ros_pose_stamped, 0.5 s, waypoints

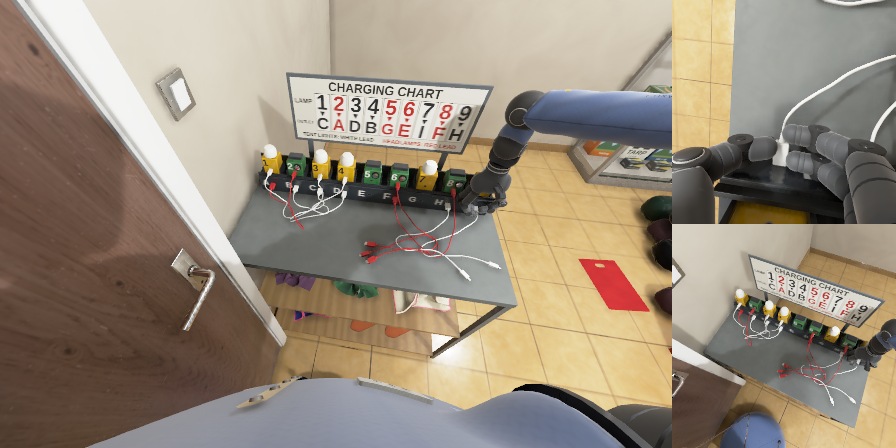R 725 -475 43, -4 -7 -100, 7 100 -7, 6, tips 0 -19 159, 15 7 162, -15 13 162. Base. Camera 132 -6 710, 62 2 -79, 3 -100 -1
pose: {position: {x: 0.7251, y: -0.4746, z: 0.0431}, orientation: {x: -0.036, y: -0.999, z: 0.034, w: 0.019}}
gripper: {position: 0.0063}
thumb: {thumb_x: 0.0000, thumb_y: -0.0185, thumb_z: 0.1588}
index: {index_x: 0.0152, index_y: 0.0075, index_z: 0.1623}
middle: {middle_x: -0.0152, middle_y: 0.0131, middle_z: 0.1616}
base: {forward: 0.0000, left: 0.0000, turn_left: 0.000}

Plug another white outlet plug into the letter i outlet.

pose: {position: {x: 0.7242, y: -0.4746, z: 0.0430}, orientation: {x: -0.036, y: -0.999, z: 0.034, w: 0.020}}
gripper: {position: 0.0303}
thumb: {thumb_x: 0.0000, thumb_y: -0.0271, thumb_z: 0.1583}
index: {index_x: 0.0152, index_y: 0.0261, index_z: 0.1598}
middle: {middle_x: -0.0152, middle_y: 0.0264, middle_z: 0.1596}
